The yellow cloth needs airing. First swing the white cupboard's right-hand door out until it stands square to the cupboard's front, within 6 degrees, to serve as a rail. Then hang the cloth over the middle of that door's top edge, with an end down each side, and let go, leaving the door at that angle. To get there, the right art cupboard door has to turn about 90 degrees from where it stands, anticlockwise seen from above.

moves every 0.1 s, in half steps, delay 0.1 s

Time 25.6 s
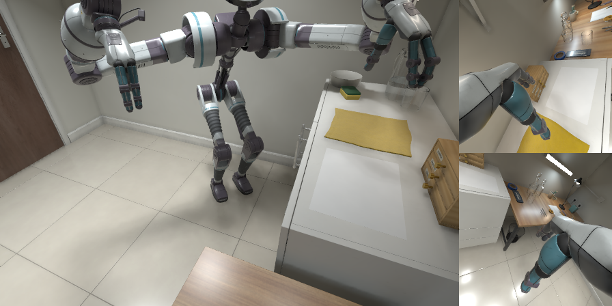C535 R429569419500600501538501407119t521486652i530630654m506630655e348575508 L607555415499600501462499592119t522514652i530370654m506370654e650554525

hold
L500498500
R500502500 L500494500e497506497
L500490500e493510493
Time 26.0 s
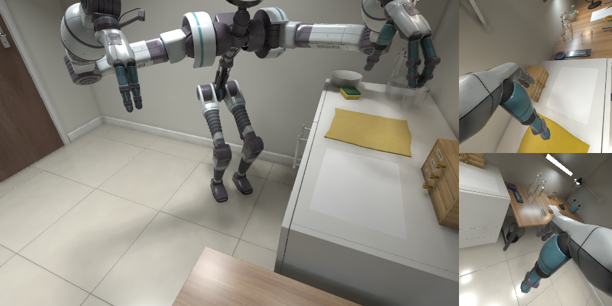C535 R429569419500600501538501407119t521486652i530630654m506630655e348575508 L607555415499600501462499592119t522514652i530370654m506370654e650554525

Re498496504 L500486500e491508490
Re500494506 L500482500e489502491
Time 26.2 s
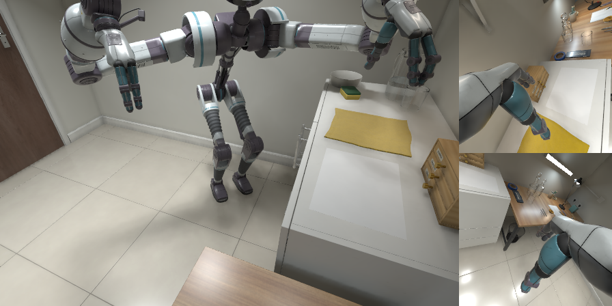C535 R429569419500600501538501407119t521486652i530630654m506630655e348575508 L607554415499600501462499592119t522514652i530370654m506370654e650555525

Re500492506 L499478501e490496493
Re498490507 L499472501e490490495
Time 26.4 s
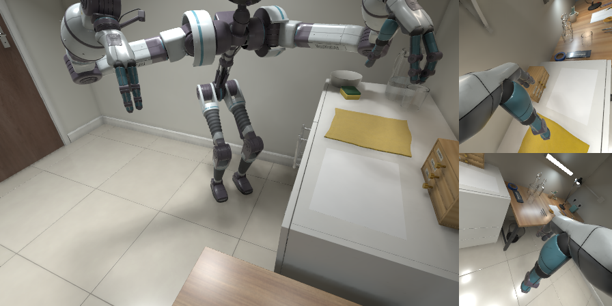C535 R429569419500600501538501407119t521486652i530630654m506630655e348574508 L607552415499600501462499592119t522514652i530370654m506370654e649556524

Re500492508 L499474501e489488494
Re501490510 L499466499e489482494
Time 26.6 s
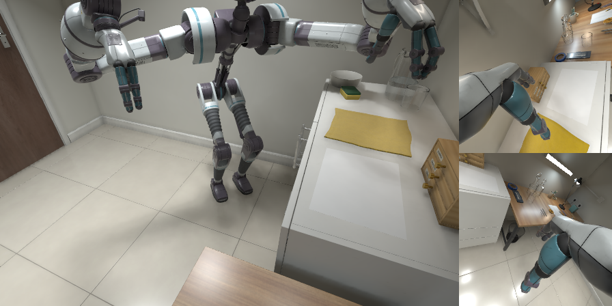C535 R429569419500600501538501407119t521486652i530630654m506630655e348573509 L606549415499600501462499592119t522514652i530370654m506370654e648555523

R500504500e501490510 L501466499e490480495
Re501490510 L501462501e490478495
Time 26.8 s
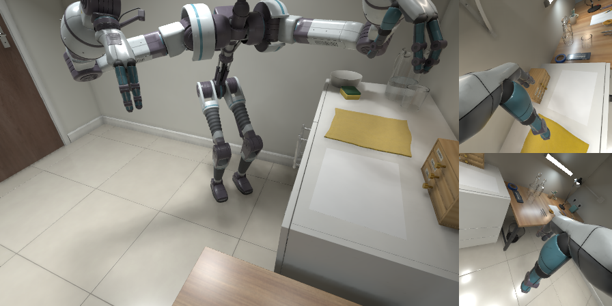C535 R429569419500600501538501407119t521486652i530630654m506630655e348572510 L606545415499600500462499592119t522514652i530370654m506370654e646553522

Re501488510 L500458500e489474494
Re501488510 L500456500e488474492
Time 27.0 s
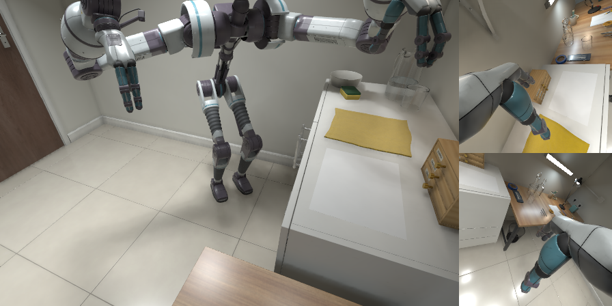C535 R429569419500600501538501407119t521486652i530630654m506630655e348571511 L606541415499600501462499592119t522514652i530370654m506370654e645550522

Re501490510 L500458500e488474492
Re502490509 L500460500499500499500e490474495
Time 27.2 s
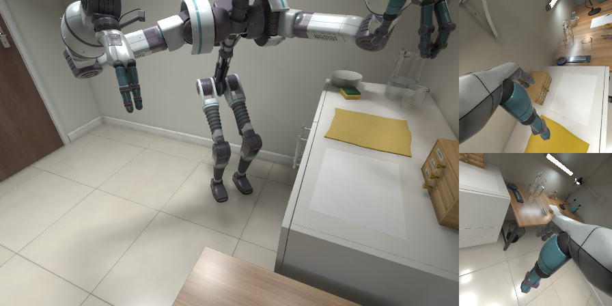C535 R429569419500600501538501407119t521486652i530630654m506630655e348569512 L606537415499600501462499592119t522514652i530370654m506370654e644547521

Re501488510 L500464500e490474498
R500502500e502488511 L500464500e490472498
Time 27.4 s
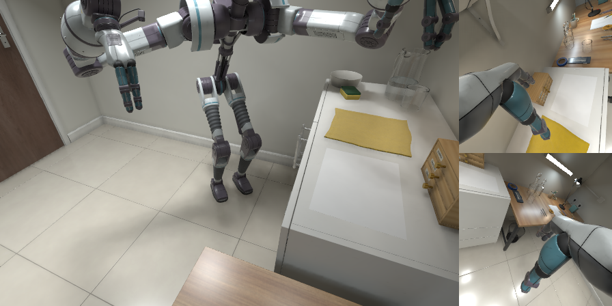C535 R429569419500600501538501407119t521486652i530630654m506630655e348568513 L606532415499600500462500592119t522514652i530370654m506370654e643544520

Re502486511 L500458500e489466497
Re502486511 L500458500e489466497
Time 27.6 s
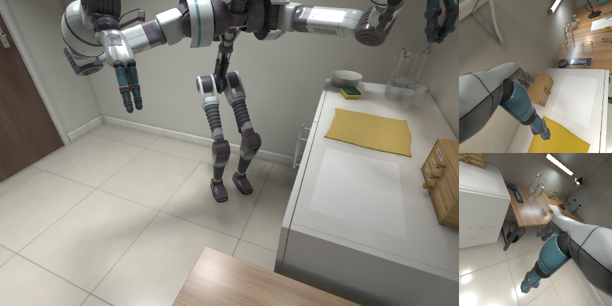C535 R429569419500600501538501407119t521486652i530630654m506630655e348567515 L606528415500600500462500592119t522514652i530370654m506370654e642542520

Re502484511 L500464500e490470498
Re502484511 L500462500e490468498
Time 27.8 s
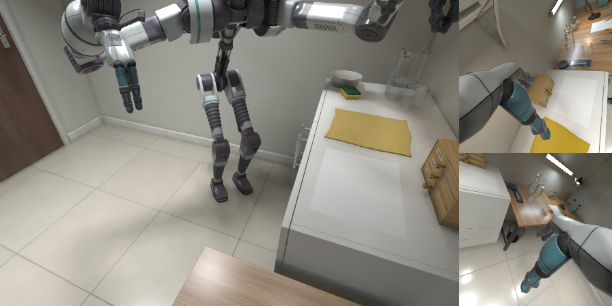C535 R429569419500600501538501407119t521486652i530630654m506630655e348565516 L606524415500600500462500593119t522514652i530370654m506370654e640538520

Re502484511 L500464500e489468500
R500500500e504484513 L500462500e489468500
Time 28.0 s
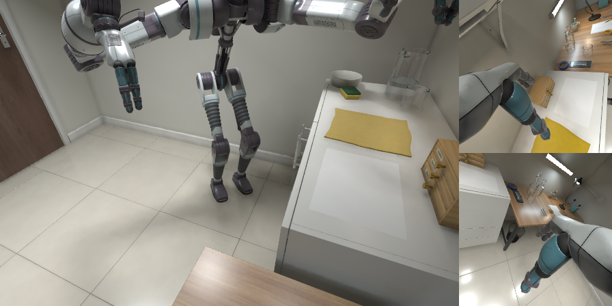C535 R429569419500600501538501407119t521486652i530630654m506630655e348564517 L606519415500600500462500592119t522514652i530370654m506370654e639535520

Re504480513 L500462500e487466501
R500500500e502478514 L500464500e489466502
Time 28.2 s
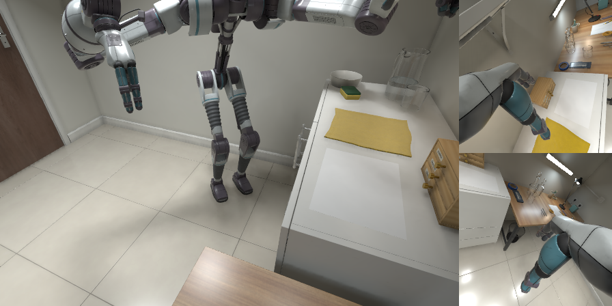C535 R429569419500600501538501407119t521486652i530630654m506630655e349562519 L606515415500600500462500593119t522514652i530370654m506370654e638531520

Re502480514 L500468500e490468504
Re504482513 L500472500e488472505
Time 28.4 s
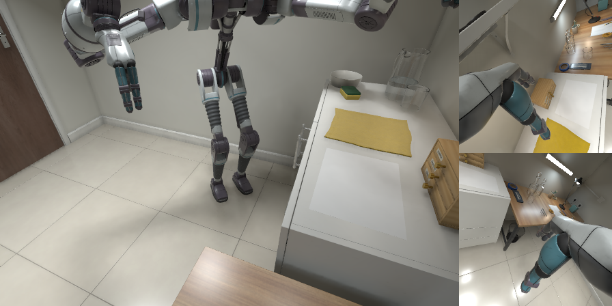C535 R429569419500600501538501407119t521486652i530630654m506630655e349559520 L606511415500600500462500593119t522514652i530370654m506370654e637528520

R500498500e502484511 L500476500e489478502
Re502486509 L500480500e489484500
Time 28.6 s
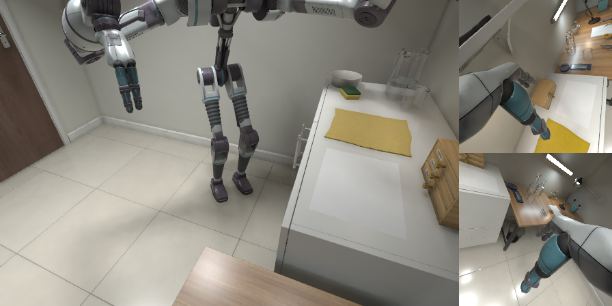C535 R429569419500600501538501407119t521486652i530630654m506630655e349557522 L606508415500600500462500592119t522514652i530370654m506370654e636525520

Re503492506 L499488499e490492498
R501496499 L500486497500500500500e489492497
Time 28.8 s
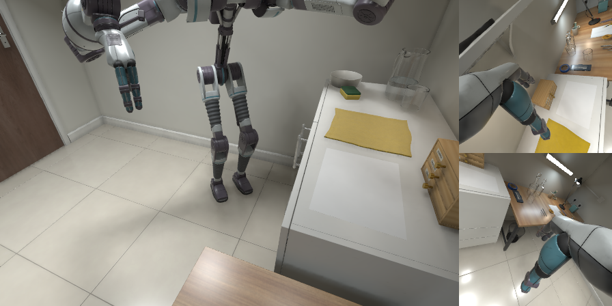C535 R429569419500600501538501407119t521486652i530630654m506630655e349556523 L606507415500600500462500593119t522514652i530370654m506370654e635523520

R500496500 Le489500497
hold
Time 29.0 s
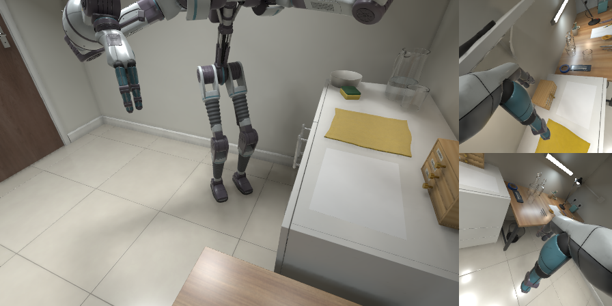C535 R429569419500600501538501407119t521486652i530630654m506630655e350555523 L606505415500600500462500593119t522514652i530370654m506370654e634522520

L500502500
R500500500
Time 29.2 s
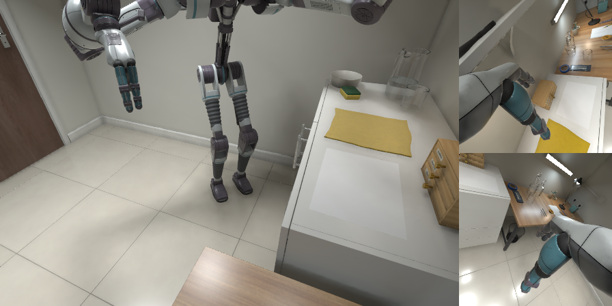C535 R429569419500600501538501407119t521486652i530630654m506630655e350554523 L606505415499600500462499593119t522514652i530370654m506370654e633522520

L500496500500500500500
hold
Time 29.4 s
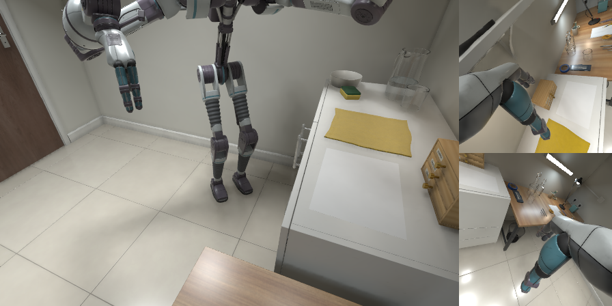C535 R429569419500600501538501407119t521486652i530630654m506630655e350555523 L606506415500600500462499593119t522514652i530370654m506370654e633523520

hold
R510504502496500498500t500503501i500497501m500496500 L502498509
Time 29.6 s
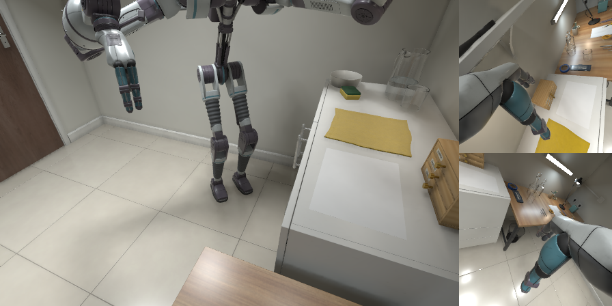C535 R429569419500600501538501407119t521486652i530630654m506630655e350555523 L606505415499600501462499593119t522514652i530370654m506370654e633523520

R525518504490498495500t500507501i500493501m500493500 L505498520499498499500
R545536508485496492500t500510501i500490501m500490500 L510498534497496500500e526504525
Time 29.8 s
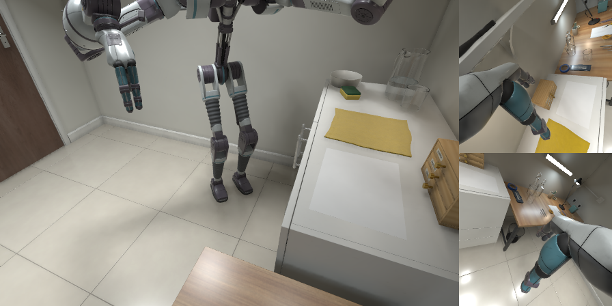C535 R430569419500600500538500407119t521487652i530629654m506630654e350555524 L607505415500600500462499593119t522514652i530370654m506370654e633523520

R563550510478496488500t500511500i500490500m500489500 L513496550496496498500e548488546
R577558513472494485500t500510500i500490500m500489500 L516494564494496497500e564474566
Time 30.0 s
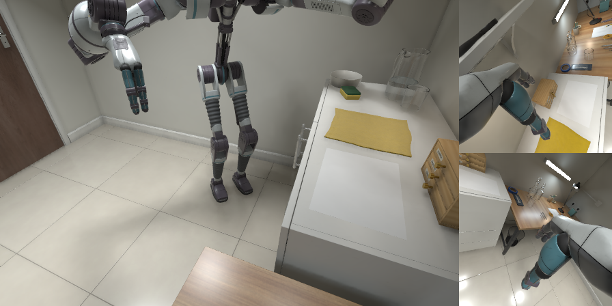C535 R435573419503600495539494408109t521493653i530622655m506624654e351560526 L607505418500600499461501592119t522514652i530370654m506370654e636524523

R583564516472494485500t500510500i500490500m500489500 L517494574494496497500e567466579
R583562516472496485500t500510500i500489500m500489500 L518496579496496498500e560476578
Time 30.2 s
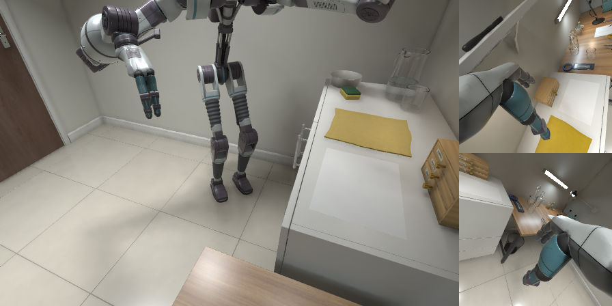C535 R443579420508599485540483410096t521500653i530616655m506616654e355570530 L609505425502600497459503591119t522514652i530370654m506370654e642521530

R584560518475500485500t500511500i500490500m500489500 L519496577494494500500e552488574
R590558521481502488500t500512500i500489500m500489500 L519500574494494500500e549484577
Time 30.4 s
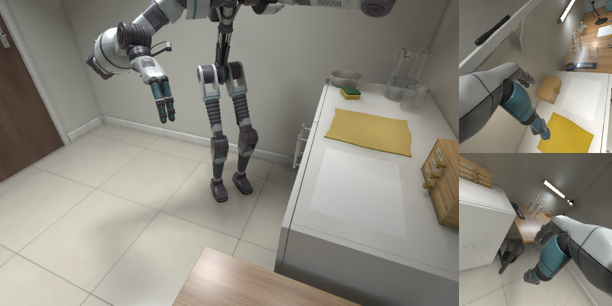C535 R452586421514596476541472413083t521506653i530609655m506610654e360580535 L611504433503600495458506591119t522514652i530370654m506370654e649518538

R592550524486504488500t500511500i500489500m500489500 L519496577496494498500e543484574
R595546530492508488500t500510500i500489500m500489500 L521498579496496498500e538496571
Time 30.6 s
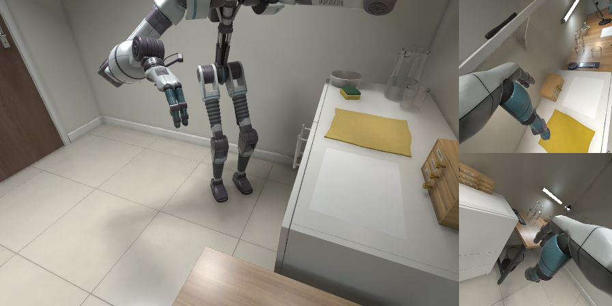C535 R461592423518593469538464415070t521513653i530603655m506603654e367590540 L613504441504600492456509589119t522514652i530370654m506370654e654517546

R595542532495512488500t500509500i500489500m500489500 L519500577496496498500e532506568
R598532535499516490500t500509500i500494500m500495500 L519496574496494498500
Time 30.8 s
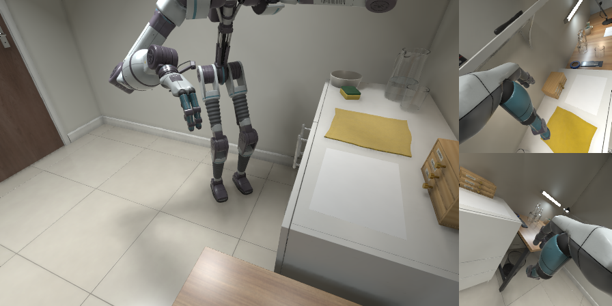C535 R472597426521592466534460415056t521519653i530595655m506596655e376600543 L615504449505599490454511588119t522514652i530370654m506370654e658517554

R596528540505518493500t500502500i500496500m500496500 L517498569496494498500
R596524542510520493500t500502500 L513500559496496498500
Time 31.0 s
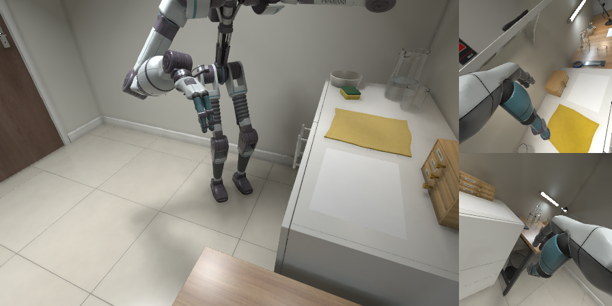C535 R482601429523590464528458413045t521524653i530589655m506590655e388610546 L617504457506599488453513587119t522514652i530370654m506370654e661517561

R596518542514522495500i500497500 L512500549499498499500
R597516544517524495500t500508499i500494499m500497499 L510498537500498500500
